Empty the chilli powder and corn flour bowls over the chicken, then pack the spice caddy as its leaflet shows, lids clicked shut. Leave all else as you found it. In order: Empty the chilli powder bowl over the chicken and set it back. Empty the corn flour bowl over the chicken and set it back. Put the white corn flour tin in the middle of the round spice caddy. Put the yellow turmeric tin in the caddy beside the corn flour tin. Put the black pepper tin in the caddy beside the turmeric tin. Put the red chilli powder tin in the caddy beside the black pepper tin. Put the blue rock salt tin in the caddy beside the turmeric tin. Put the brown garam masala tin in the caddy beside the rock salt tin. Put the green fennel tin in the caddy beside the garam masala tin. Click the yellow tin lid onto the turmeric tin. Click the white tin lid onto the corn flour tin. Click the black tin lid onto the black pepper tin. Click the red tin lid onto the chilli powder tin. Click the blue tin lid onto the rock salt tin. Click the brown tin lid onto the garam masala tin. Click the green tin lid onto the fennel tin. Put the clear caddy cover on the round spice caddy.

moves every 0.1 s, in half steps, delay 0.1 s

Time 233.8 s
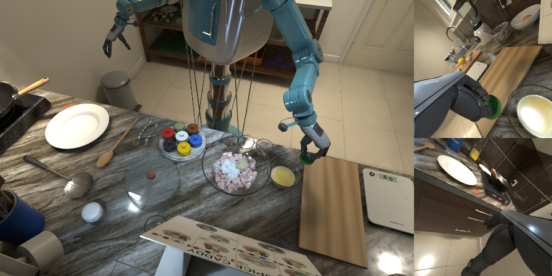C551 R378673542500600500422500438096t515488623i521606624m504606625e448624608 L582669369500600500421501561007t515466624i524445625m506444625e592625451

L391492499502534502500t500487496i499505498m499508496
L391494503502534500500t500486496m499509496
L392494509500536500500t500485495i499506498e482504478
L393496516500536502500e484504480
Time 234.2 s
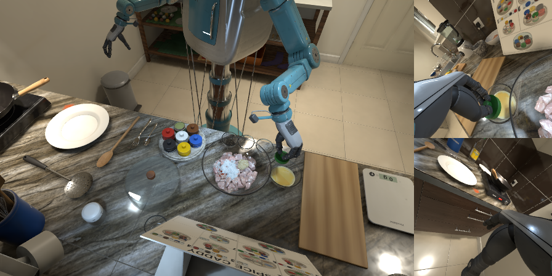C551 R378673542500600500422500438096t515488623i521606624m504606625e448624608 L559668369501600500438500579007t515466624i524445625m506444625e588626446

L395498520500536502500e480506482
L395498522500536502500e474508481
L396498528500536502500e472508483
L399500534502536500500
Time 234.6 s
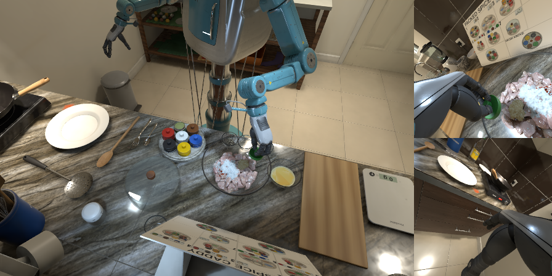C551 R378673542500600500422500438096t515488623i521606624m504606625e448624608 L537667373500600500461501592007t515466624i524445625m506444625e583628442

L401502541502536500500
L400502543500534502500
L402502547500534502500
L405502551502534502500
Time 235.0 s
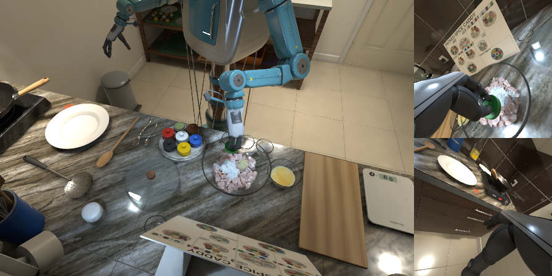C551 R378673542500600500422500438096t515488623i521606624m504606625e448624608 L516667382500600500486501599007t515466624i524445625m506444625e575631440

L409502556502534502500e465510492
L410502560500534500500
L412504562500534500500
L414506566502532502500
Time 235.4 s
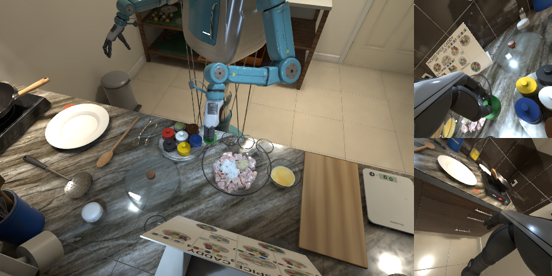C551 R378673542500600500422500438096t515488623i521606624m504606625e448624608 L496668394501600500511500599007t515466624i524445625m506444626e567634439

L417508569502530502500
L419508571500530500500m500510495
L423512573500528500500e454512511
L431518572500526500500
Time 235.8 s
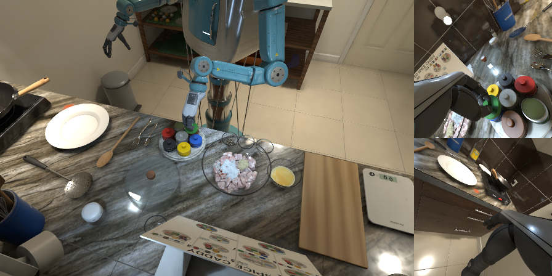C551 R378673542500600500422500438096t515488623i521606624m504606625e448624608 L478669408501600500533500595007t515466624i524445625m507444625e556637442

L449522556502520502500
L468524536502514502500
L484516518
hold
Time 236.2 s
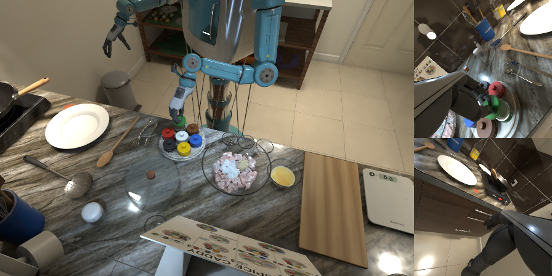C551 R378673542500600500422500438096t515488623i521606624m504606625e448624608 L469674419500600500545500590007t515466624i524445625m507444626e552638444

hold
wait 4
L502500500
hold
hold
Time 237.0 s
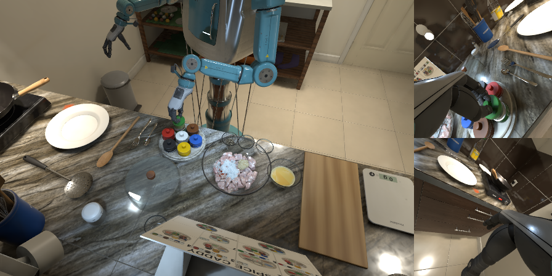C551 R378673542500600500422500438096t515488623i521606624m504606625e448624608 L469674419500600500545500590007t515466624i524445625m507444626e552638444

hold
L500516498
L500530496
L500534496
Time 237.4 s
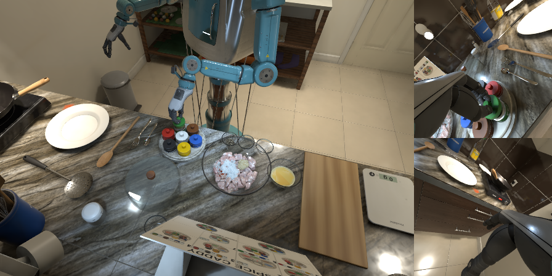C551 R378673542500600500422500438096t515488623i521606624m504606625e448624608 L469677419500600500545500590007t515466624i524445625m507444626e553638445

L500528498
L502524500
L500520500
L500522500
